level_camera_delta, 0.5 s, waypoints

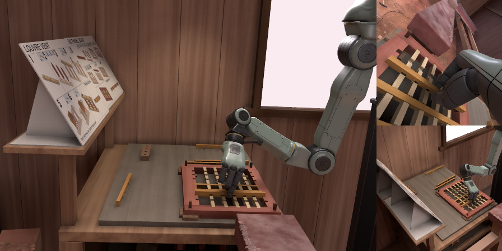R 164 530 1157, -19 98 -8, -5 -9 -99, 0, tips 20 41 149, 22 68 151, 8 53 85, -13 49 75. Base. Camera 592, 1 26 97, 100 -5 0

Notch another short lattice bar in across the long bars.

R500508500499500501501t500504499i501496499m500500500r500500500 B500500500
